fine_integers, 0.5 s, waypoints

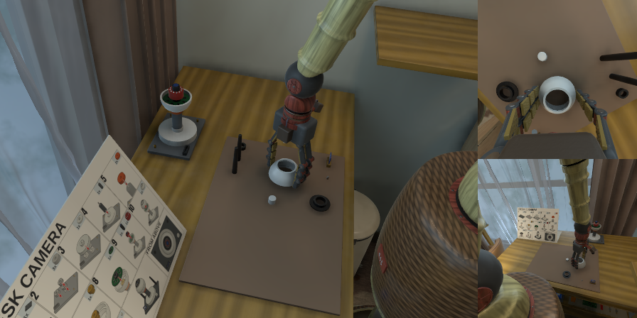R 401 -256 43, 1 0 -100, 77 -64 0, 81. Camera 541 537 829, -2 -72 -69, -100 -4 6
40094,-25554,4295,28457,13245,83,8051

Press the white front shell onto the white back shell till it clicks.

43950,-27345,16345,28431,13308,77,6996
